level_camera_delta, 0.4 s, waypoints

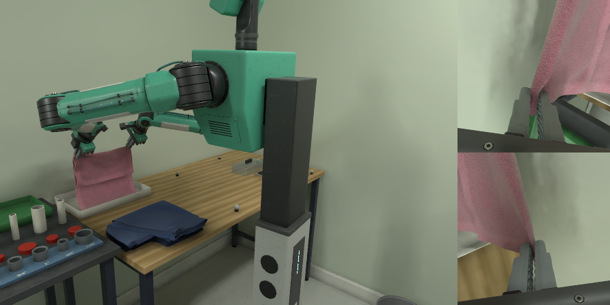R -478 448 1657, -52 75 40, -58 -66 48, 4. L -646 442 1453, -51 74 43, 58 67 -46, 9. Base. Camera 702, 1 27 96, 100 -3 0

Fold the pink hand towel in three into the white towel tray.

R477529519502500503498 L477529519502500503496 B500500500
